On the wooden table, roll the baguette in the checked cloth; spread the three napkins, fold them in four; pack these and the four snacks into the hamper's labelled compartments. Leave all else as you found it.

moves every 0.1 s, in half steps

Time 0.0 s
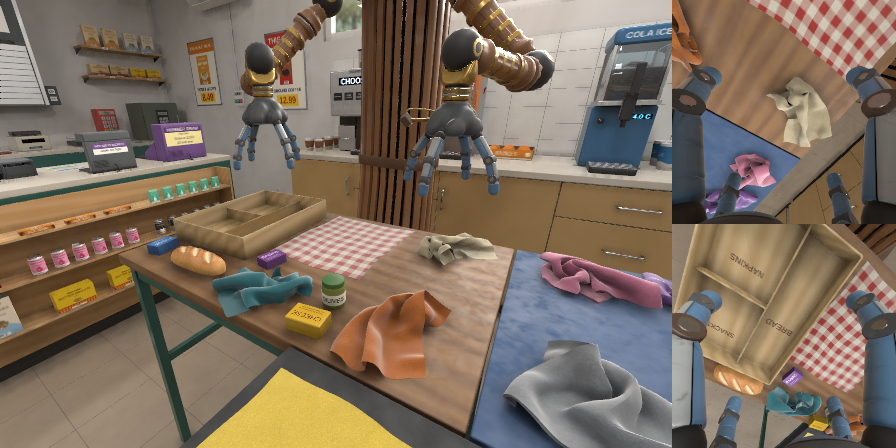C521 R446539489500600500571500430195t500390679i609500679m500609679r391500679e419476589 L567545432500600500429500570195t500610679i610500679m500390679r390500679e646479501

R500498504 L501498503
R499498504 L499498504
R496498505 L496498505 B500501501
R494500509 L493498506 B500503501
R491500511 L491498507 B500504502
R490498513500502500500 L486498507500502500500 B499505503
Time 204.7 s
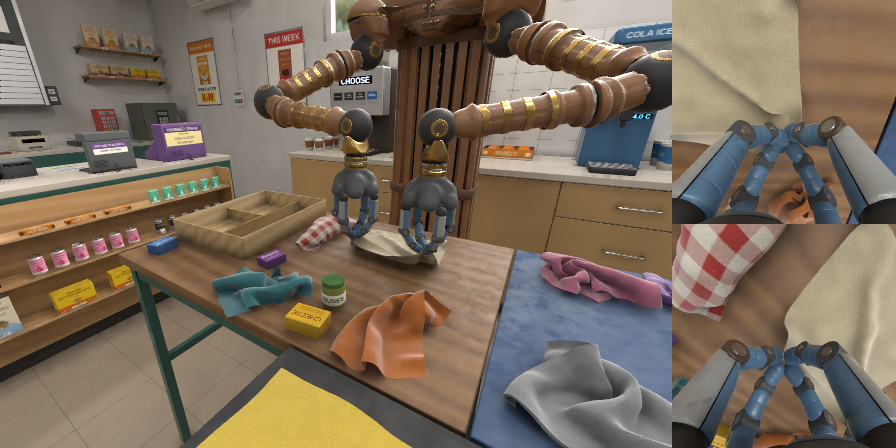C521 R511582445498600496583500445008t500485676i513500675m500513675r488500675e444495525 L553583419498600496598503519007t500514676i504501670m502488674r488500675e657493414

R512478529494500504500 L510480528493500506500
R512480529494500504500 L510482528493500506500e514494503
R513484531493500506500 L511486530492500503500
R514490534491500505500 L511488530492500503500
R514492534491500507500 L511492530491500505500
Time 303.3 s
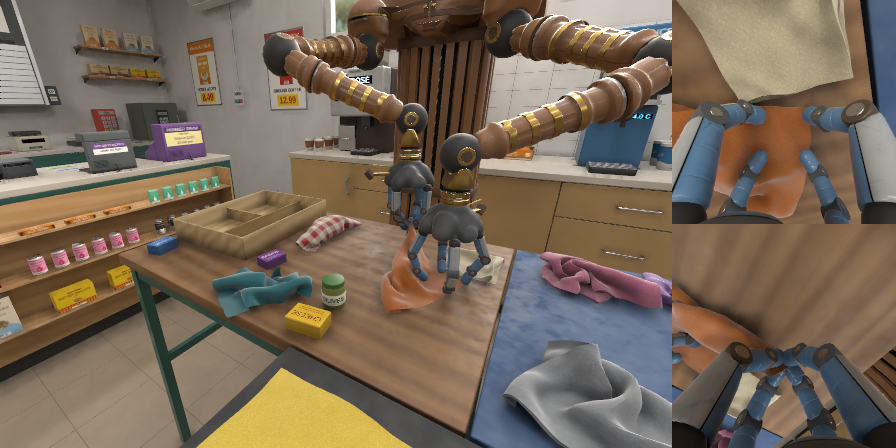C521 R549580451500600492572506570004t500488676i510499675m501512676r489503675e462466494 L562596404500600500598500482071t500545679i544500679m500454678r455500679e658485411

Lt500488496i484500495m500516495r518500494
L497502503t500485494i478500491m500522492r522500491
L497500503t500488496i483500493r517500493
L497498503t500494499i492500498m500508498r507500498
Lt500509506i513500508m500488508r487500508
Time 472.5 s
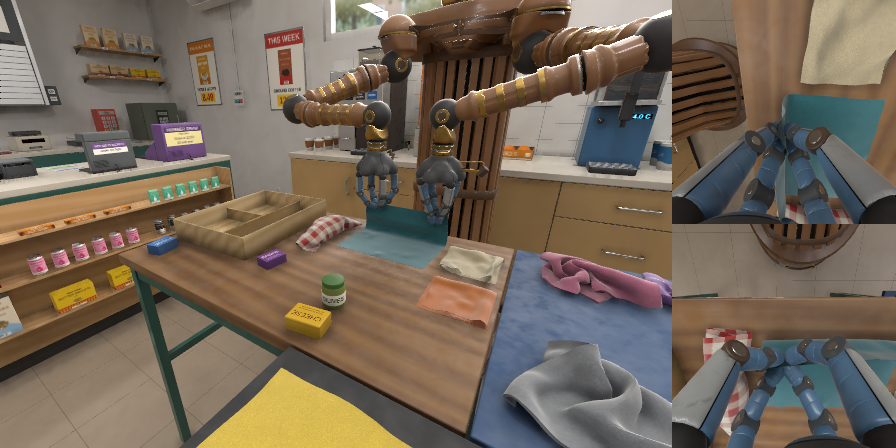C521 R531578489503600505520504402003t500487674i517499672m501510672r490500672e461502566 L572578461503600504520503402001t500512682i512500684m501491683r488503684e661475419

R480484470517500490500 L480484470517500490500
R480486470517500490500 L480486470518500488500e474498500
R480490470517500490500 L480488470518500488500e474502500
R480492470517500490500 L480492470517500490500e469510503
R478498470517500490500 L480498470517500490500e466516504
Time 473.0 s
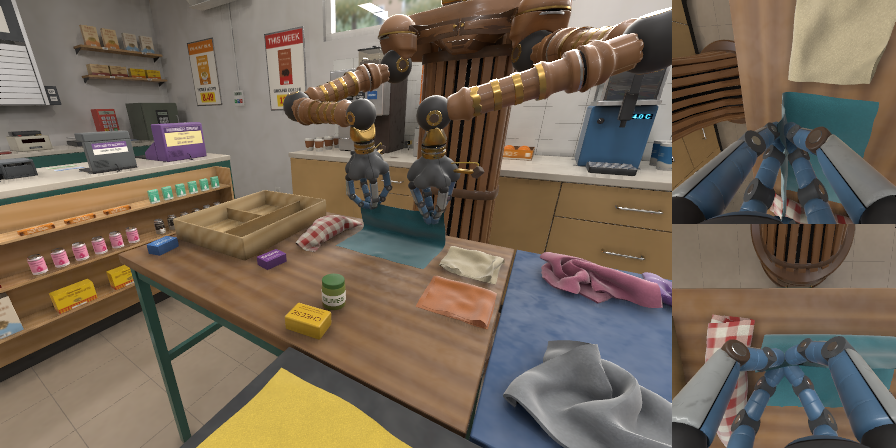C521 R525575481514597522521518404003t500487674i517499672m501510672r490500673e463499557 L566575453514597521521518404001t500512682i512500684m501491683r488503684e655475419

R477500467517500490500 L477500467517500490500
R477506467516500487500 L477506467518500488500
R476510464515500489500 L477510465518500488500
R476514464517500490500 L476512464515500489500
R477516465517500490500e534500442 L475514466515500489500e436524515
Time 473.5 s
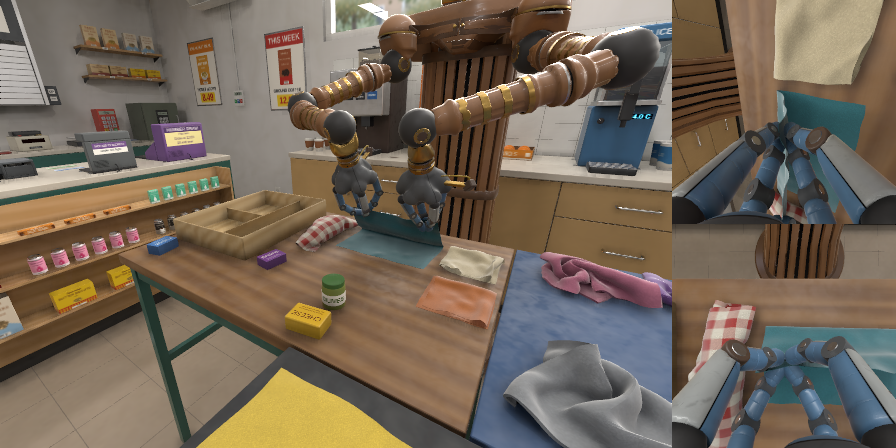C521 R518577471526589538524532408003t500487674i517499672m501510672r490500673e469500546 L560577443525589538524532408001t500512682i512500684m500491683r488503684e644481421

R477518467514500491500t500507497 L477518467514502491500t500483491i478500488m500521489r523497488
R477522467514500493500 L479520468512500492500t500485492i481500490m500519491r521497490
R479526468513500494500r510499495 L480526470512500492500t500484491i480500489m500520490r522497489
R480530468511500494500t500507496i494501497m499490494r511499494 L480530470512500492500t500482490i477500487m500522488r524497487
R481534473509500495500 L481532473509500493500t500484492i480500490m499520490r522497489
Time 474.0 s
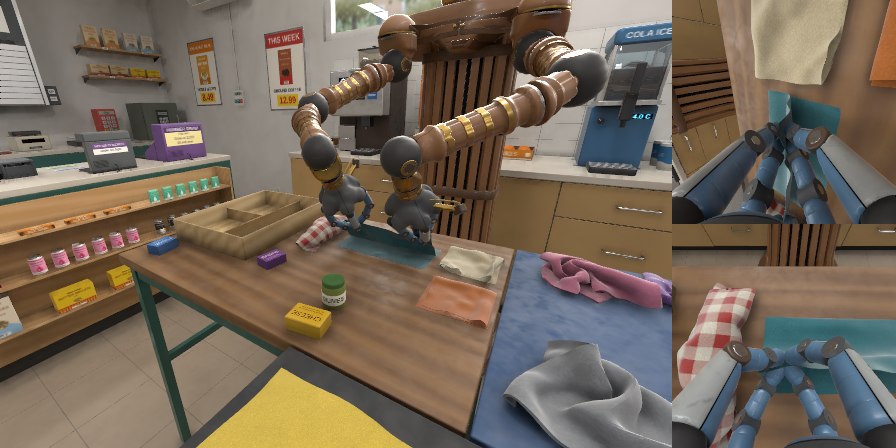C521 R512585462534580549527541413002t500488675i516499672m501510673r490501673e480502531 L553584434532581549527542414001t500512682i512500683m501491683r488503684e627490427

R482536475508500497500 L482532475507500492500t500483491i477500488m499523488r524497487
R486532481507500499500m499489494 L487530480505502493500t500481489i475501486m499526486r526497485
R491528486505500498500 L491528486503502497500t500480488i472500484m500528484r529497483
R493520491 L495520491501500498500t500478487i470500482m500530483r532497482
R497512497i494502497 L499512497t500477486i468500480m500532481r534497480
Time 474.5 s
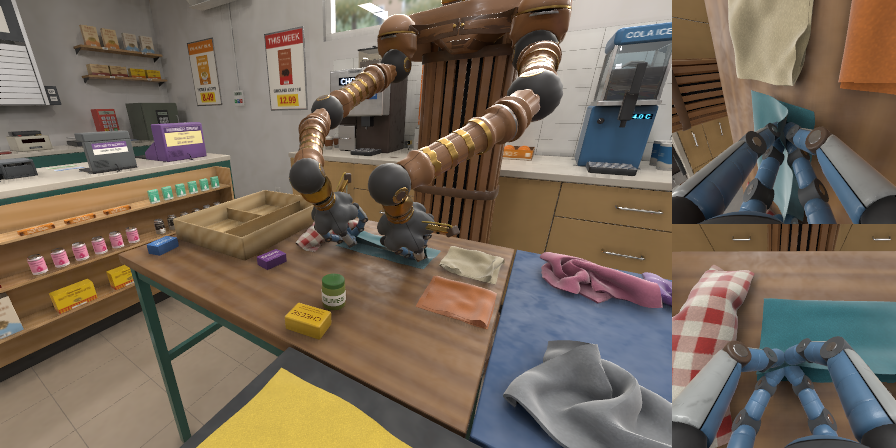C521 R508592457537576553529545416002t500488675i516498672m501510673r490501673e493504519 L550591430535576554529546416000t500511682i511500684m500491683r488503684e612497436

R500506500499498502500t500508496 L500504500t500479488i471500483m500529484r530497483
Lt500484491i479500489m500521489r523497488
R503498503r512499493 Lt500485492i481500490m500519491r520497490
Ri494502497m499488493
hold
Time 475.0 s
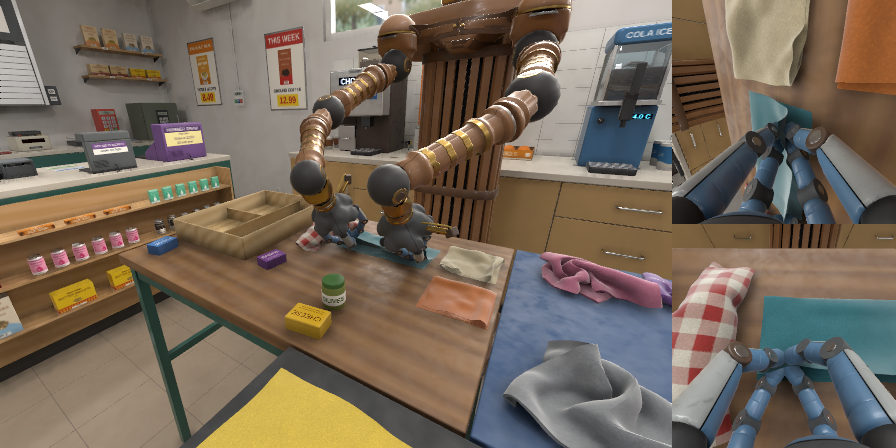C521 R508593457536577554529545416002t500489675i515498672m501510674r490501674e494505519 L550592429536577553529545415001t500512682i512499684m501490684r488503684e611497437

hold
Rt500508495 L503498503
L503498503502500501500
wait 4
L503496503
hold
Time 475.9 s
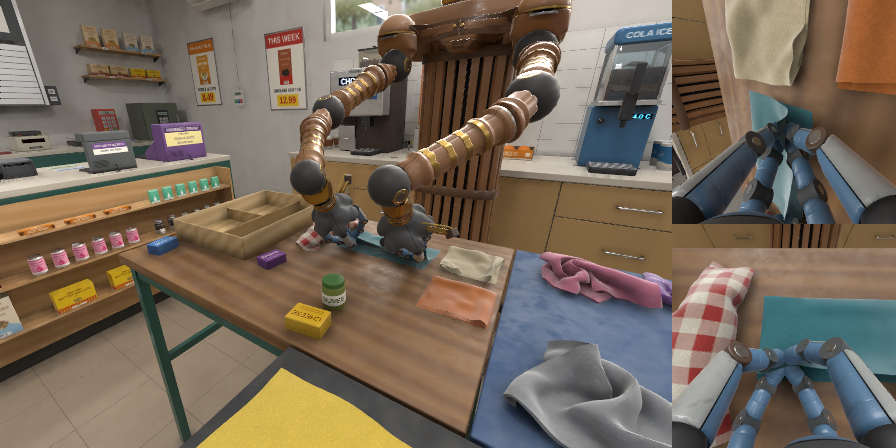C521 R508593457536577553529545416002t500489675i515498672m501510674r490501674e494505519 L550592429535577554529546416001t500512682i512499684m501490684r488503684e611498437

hold
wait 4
R501498503t500508496m499489494r512499494 Lt500486492m499519490
R500496500t500507496i495502497r511499494 L501498503t500488493i484501491m499516492r517497491
R500496500t500503498i497502500m499494497r506499497 L501498503497500501500t500496496i494501494m499505495r505497495
R499496497497500501500t500496501i502502504m499504502r496499501 L502498501t500496497i495501495m499500497r504498495
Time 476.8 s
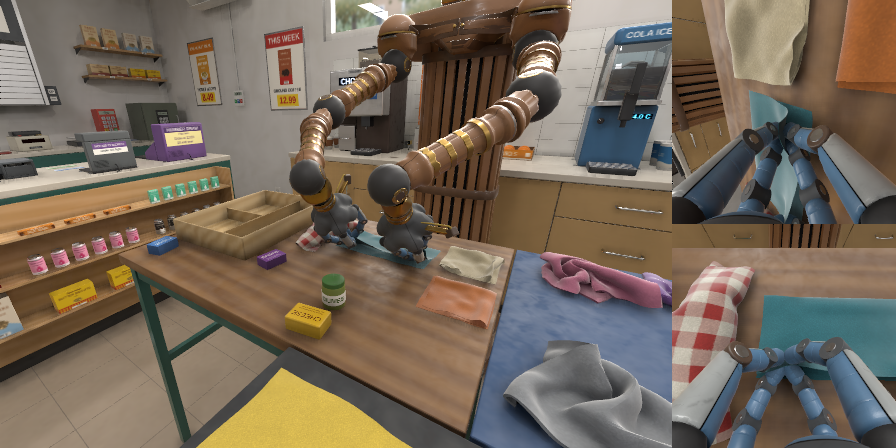C521 R508593456536577553529545416003t500487676i516498673m501511674r489501675e494504518 L550592429535577553529545415002t500512681i513499683m501490683r488503683e612497436

R499496497t500491503i505502506m499511504r489499504 L501498498t500502497i501501495m499496495r496497497
R499494497497500501500t500490503i507501505m499512504r488499504 L500498500497500501500t500498497i496502495m499501494r503497494e484496507
R497496497497500503500t500492502m499510503r490500503 L499498502t500503497i501502495m499497494r497498494
R497496497 L500498500497500501500t500502498m500498496r499498495
R499496497497500503500t500497500i503500500m500503500r496500500 L500500500497500503500t500508499i507502497m499492497r492498497
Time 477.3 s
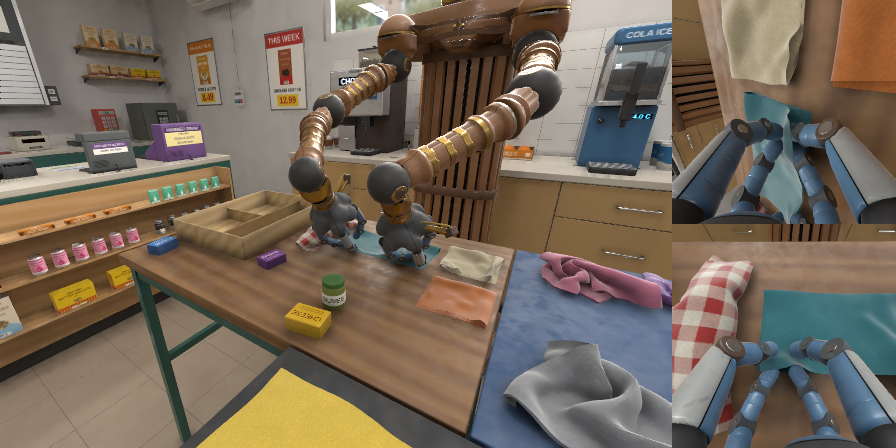C521 R507592455534579551528544415028t500476679i523500679m500524679r476500679e494504518 L549592428535579551528544414009t500514677i514500677m500485676r486500676e611496436

R501496498494500504500i503500500m500503500 L501498498494500504500t500508500i507502499m499492499r492499499
R498496499491500505500t500496500i505500500m500504500r496500500e490490504 L501498498491500505500t500511501i511501501m500489502r489500502
R498498499491500507500t500498500i503500500 L501498498491500507500t500506502i508499503m500493504r493501504
R498498499489500506500t500495500i505500500m500505500r495500500 L501496498491500507500t500509501i510499502m500491503r491501503
R500500500490500504500t500497500i503500500m500503500r497500500 L498496499491500507500t500505501i506499502m500495502
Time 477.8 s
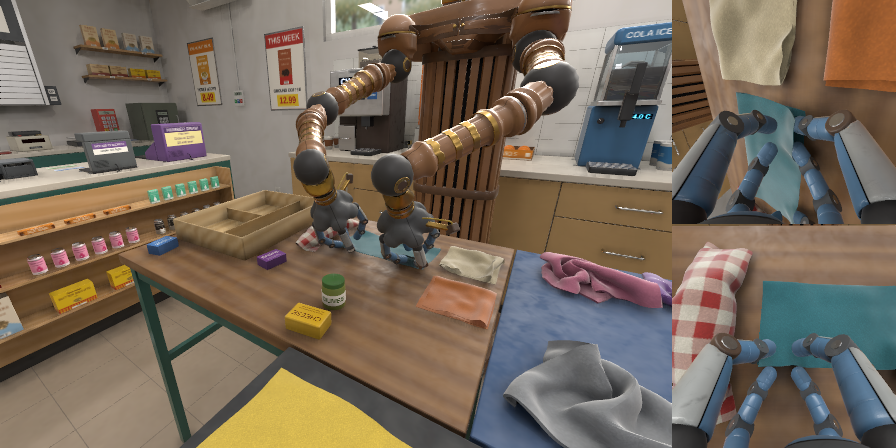C521 R506592453529585545526538411038t500471679i528500679m500529679r471500678e489502522 L548592427530584545526538411036t500528679i527500678m500472678r473500678e617494432

R498498499489502506500t500495500i506500500m500505500r495500500 L499498497488500508500t500507500i507500501m500493501r493500501
R499498497488502508500t500498500i503500500m500503500r497500500 L497500497487500510500t500502500i503500501m500497501r497500501
R496498494483500510500t500495500i506500500m500506500r494500500 L497500492485498511500t500505500i506500500m500494500r494500500
R497500492480500511500t500497500i503500500m500503500r497500500 L495500491482498512500t500502500i503500500m500498500r497500500e522482487
R493500491480500511500t500494500i506500500m500506500r494500500 L493500491480500513500t500506500i506500500m500494500r494500500
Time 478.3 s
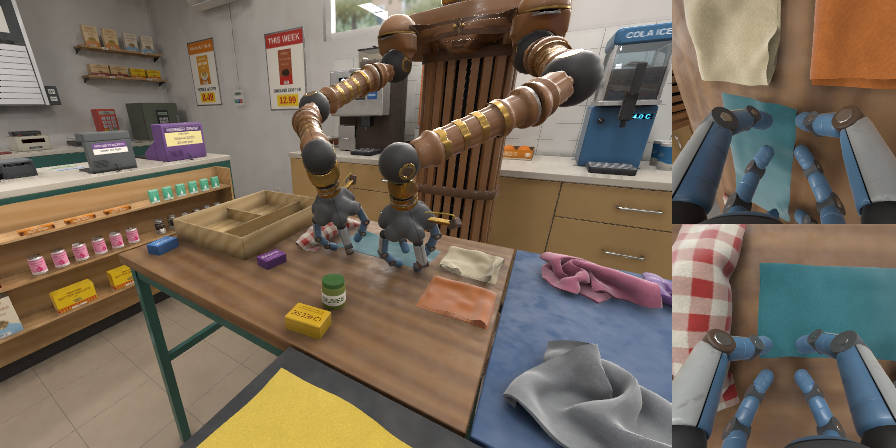C521 R504593451521592532523527406050t500465679i535500679m500535679r465500678e481501529 L546593424521592532523527406049t500534679i534500679m500466679r466500679e625489428

R492502488480500511500t500497500i503500500m500503500r497500500 L492500488480500513500t500502500i502500500m500498500r498500500
R489502485480500513500t500495500i506500500m500506500r494500500e483492515 L491500484480500513500t500506500i506500500m500494500r494500500
R486500481480500513500t500497500i503500500m500503500r497500500e486488509 L488500482481500514500t500502500i503500500m500498500r498500500
R484498474486500509500t500494500i506500500m500507500r494500500 L486500477486500509500t500506500i507500500m500493500r493500500
R483498472490500504500t500497500i503500500m500503500r497500500 L483498472491500507500t500502500i502500500m500497500r498500500
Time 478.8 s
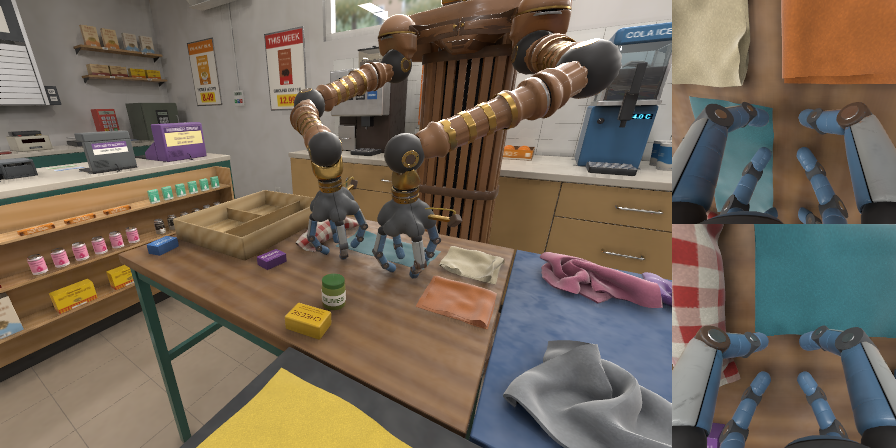C521 R500594444511598517521514403064t500458679i542500679m500542678r459500678e477499533 L542594418511598516520514403062t500541679i541500679m500459679r459500679e630485425

R489494480490500504500t500495500i505500500m500505500r495500500 L486494477491500507500t500505500i505500500m500494500r495500500
R497486492489500506500t500497500 L491486484491500507500t500502500i502500500m500498500r498500500
R504470501488500508500t500496500i504500500m500504500r496500500 L499472491488500508500t500503500i504500500m500497500r496500500e512476492
R509456506488500508500i503500500 L507460492486500507500t500502500e520466489
R513452505488500508500t500498500i503500500m500503500r497500500 L512454492486500507500t500502500m500498500e530466489
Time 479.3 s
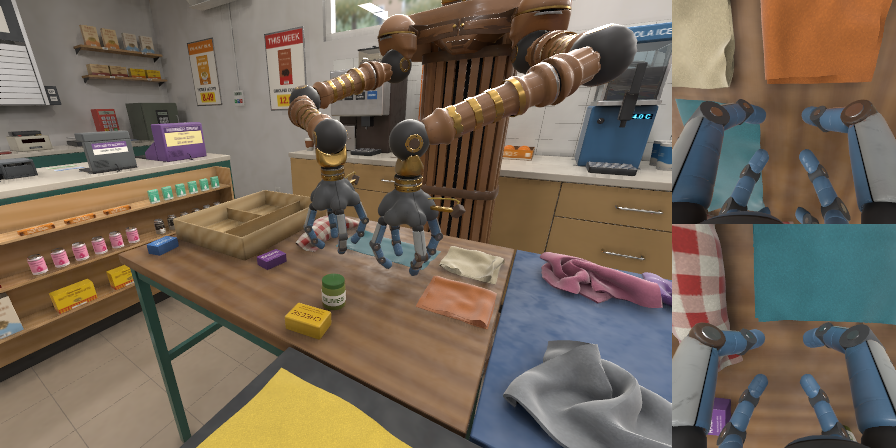C521 R499587442504600506520505402074t500453679i547500679m500547679r453500678e473495537 L541587413505600506519505402071t500545679i545500679m500455679r455500679e634480423

R516458504488500508500t500497500i503500500m500503500r497500500 L512456492488500508500i502500500m500498500r498500500e528472490
R514470503491500505500t500498500 L514462491493500508500t500501500i501500500r499500500e527478492
R513482505495500502500t500498500i503500500m500503500r497500500 L516470491496500505500t500501500i501500500r499500500e517484494
R513490505i502500500 L517474490
R515492506t500498500i502500500m500502500r498500500 L519478490
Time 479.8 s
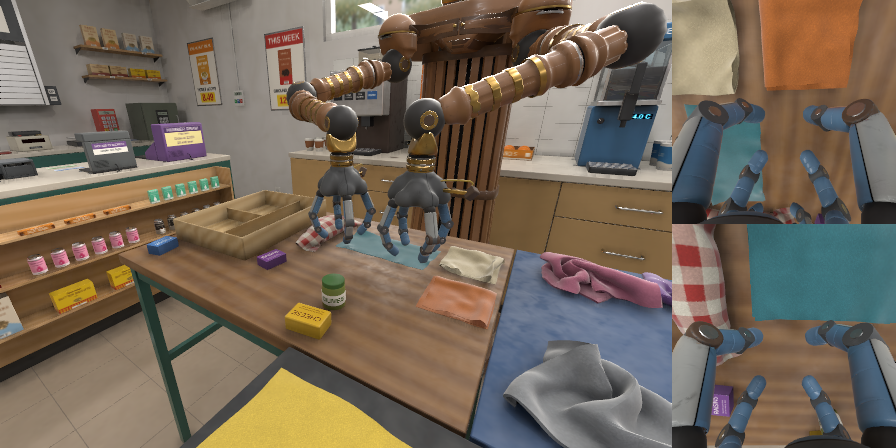C521 R503581443500600500520500402081t500450679i550500679m500550679r450500679e470492540 L545578410500600500519500402074t500547679i547500679m500453679r453500679e642472420

R517490507500500500500t500498500 L522478489
R519490507t500497500i502500500m500502500r498500500 L524476488t500501500i501500500m500499500r499500500
R519492507t500498500 L528476485
R520494508t500498500i503500500m500503500r497500500 L528478485
R522494511i502500500m500502500 L528480483e516486498
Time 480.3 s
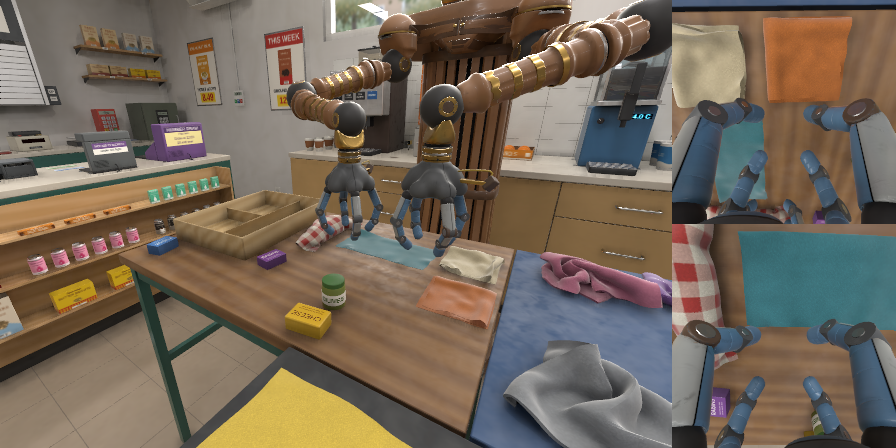C521 R507579444500600500520500402086t500447679i553500679m500553679r447500679e470492540 L551573406500600500519500402075t500548679i547500679m500453679r453500679e650469419

R522494511t500498500i502500500m500502500r498500500 L532482480t500501500i501500500m500499500r499500500e516486498
R523496512 L533482481e522492498
R525496512t500498500i502500500m500502500r498500500 L535484482i501500500r499500500
R525496512 L537486478
R526496510t500498500i502500500m500502500r498500500 L539490477t500501500i501500500m500498500r499500500
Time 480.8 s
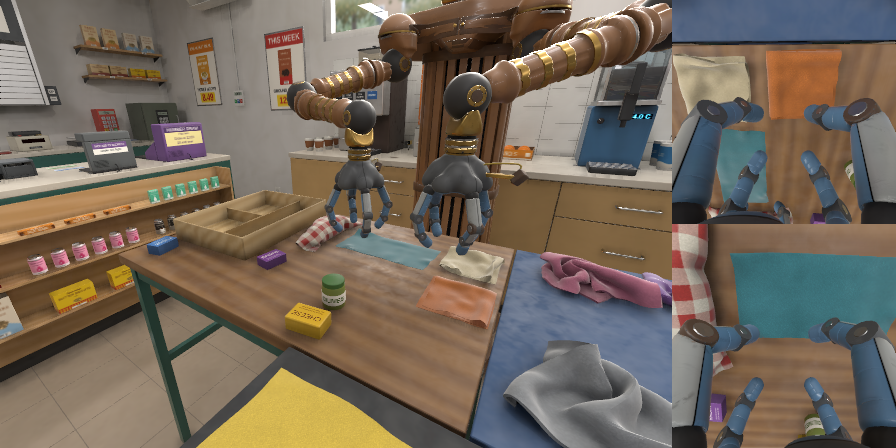C521 R515578447500600500520500402092t500444679i556500679m500556679r444500679e470492540 L561569399500600500519500402077t500548679i549500679m500452679r451500679e658465418

R524498510 L536492480
R522498511e503498493 L531494482
R516498509 L522496487
R509498506 L514498493e500498500
hold
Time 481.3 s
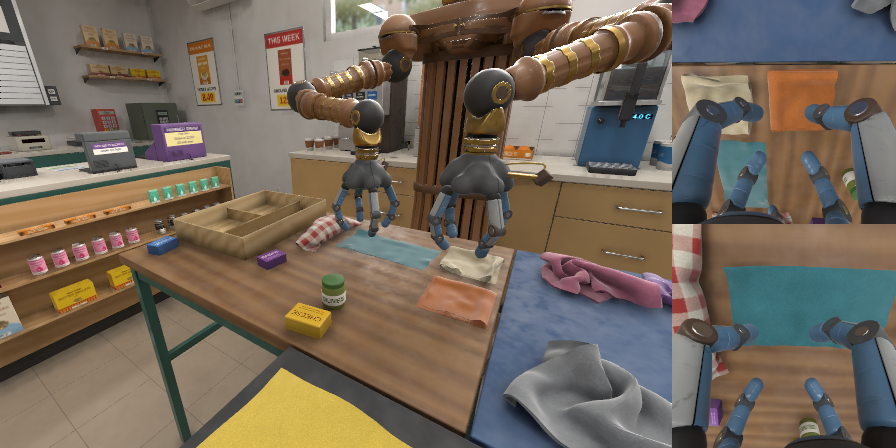C521 R519578448500600500520500402094t500443679i556500679m500557679r444500679e470492540 L567568395500600500520500402080t500549679i549500679m500450679r451500679e664464418

L501498503
hold
hold
R507502505i501500500m500501500r499500500
R517508507t500499500i502500500
R529516509500502500500r499500500
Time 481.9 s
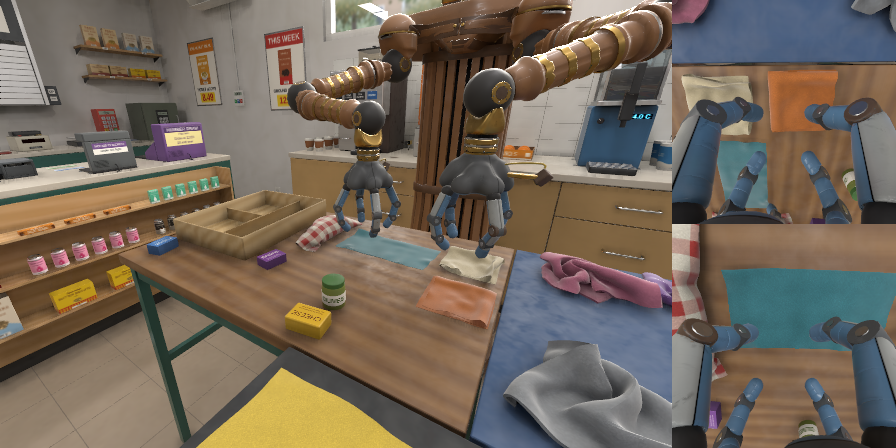C521 R521579449500600500520500402095t500443679i557500679m500557679r443500679e471493539 L568568395500600500520500402080t500549679i549500679m500450679r451500679e664464418

R540522512t500498500m500502500r498500500
R546526514500502500500i501500500
R546528514500504500500i501500500m500502500r498500500
R538528513t500499500i501500500
R529526509498502499500i501500500e513516490
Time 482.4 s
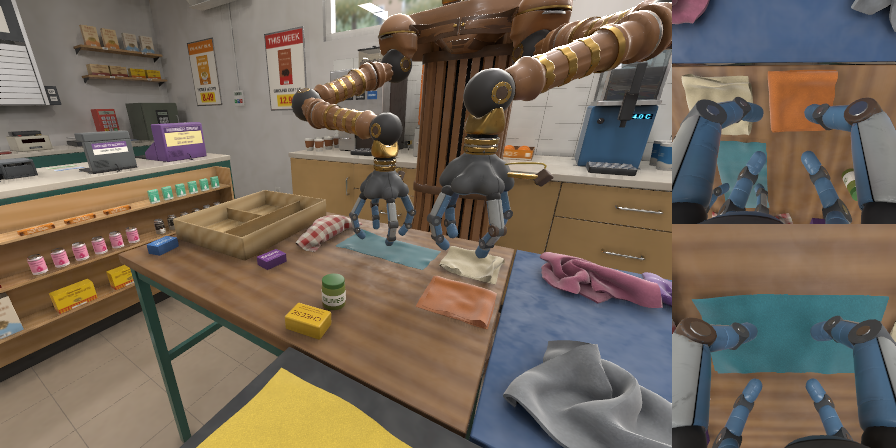C521 R532587452500600501517501402099t500441679i559500679m500559679r441500679e474499537 L568568395500600500519500402080t500549679i549500679m500450679r451500679e664464418

R519526506
R511524504
R505522504
R503520503
R503516503
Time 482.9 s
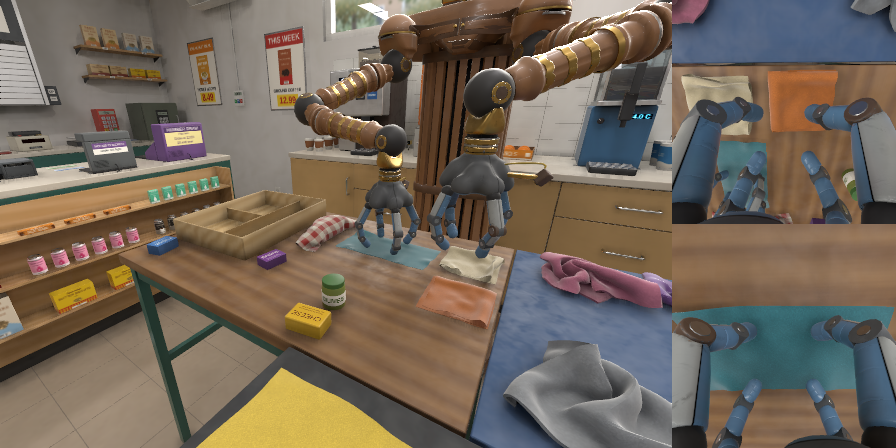C521 R535594452500600500517500401099t500440679i559500679m500559679r441500679e476502536 L568568395500600500519500402080t500549679i549500679m500450679r451500679e664464418

R501512503
R501508503
R501504503
hold
hold
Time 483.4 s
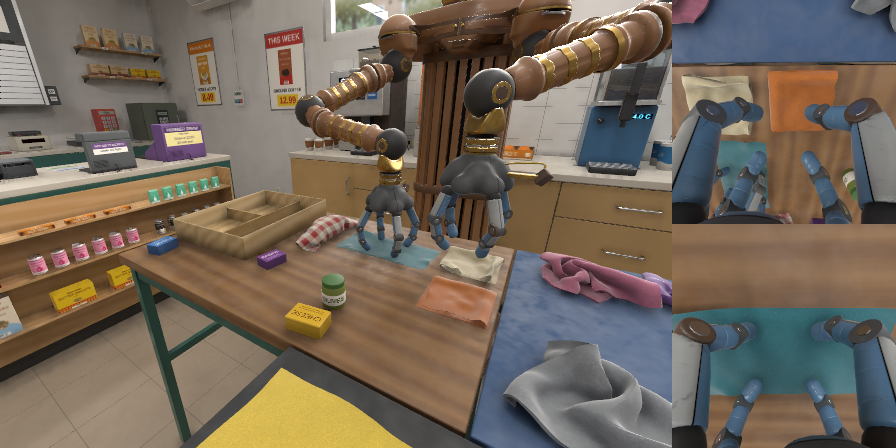C521 R536595452500600500517500401099t500440679i559500679m500559679r440500679e477504536 L568568395500600500519500402080t500549679i549500679m500450679r451500679e664464418

R499502502500498500500
R500502504500496500500
R500502504500490500500
R502502505500484500500m501501501
R501502507500482500500
